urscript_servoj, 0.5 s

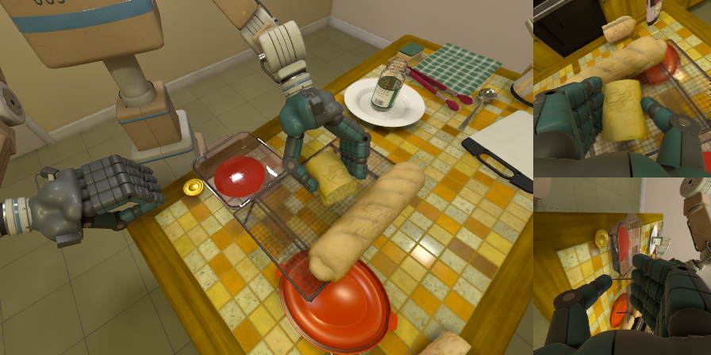R joints 45 3 55 67 -98 -87, 565 57 144, -24 83 -51, -15 48 86, 34, tips 0 -32 180, 43 28 183, 14 28 183, -14 28 184, -43 28 183. L joints 17 37 100 -160 73 -85, 648 450 159, 68 17 -71, 0 -97 -24, 67, tips 0 48 180, 43 -45 183, 14 -45 183, -14 -45 183, -43 -45 183. Torso joints 583. Camera 911 241 588, -56 14 -81, 30 95 -4
servoj([0.7853, 0.0541, 0.9679, 1.1742, -1.7187, -1.5112]) # right
rq_move(200) # right
set_thumb([0.000, -0.032, 0.180]) # right
set_index([0.043, 0.028, 0.183]) # right
set_middle([0.014, 0.028, 0.183]) # right
set_ring([-0.014, 0.028, 0.184]) # right
set_little([-0.043, 0.028, 0.183]) # right
servoj([0.3006, 0.6399, 1.7528, -2.7849, 1.2771, -1.4834]) # left
rq_move(146) # left
set_thumb([0.000, 0.048, 0.180]) # left
set_index([0.043, -0.045, 0.183]) # left
set_middle([0.014, -0.045, 0.183]) # left
set_ring([-0.014, -0.045, 0.183]) # left
set_little([-0.043, -0.045, 0.183]) # left
set_torso([0.583])

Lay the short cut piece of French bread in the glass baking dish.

servoj([0.7862, 0.0542, 0.9656, 1.1738, -1.7178, -1.5121]) # right
set_index([0.043, 0.028, 0.184]) # right
set_ring([-0.014, 0.028, 0.183]) # right
servoj([0.2962, 0.6799, 1.8187, -2.7527, 1.3326, -1.4509]) # left
rq_move(153) # left
set_thumb([0.000, 0.045, 0.180]) # left
set_index([0.043, -0.043, 0.183]) # left
set_middle([0.014, -0.043, 0.183]) # left
set_ring([-0.014, -0.043, 0.183]) # left
set_little([-0.043, -0.043, 0.183]) # left
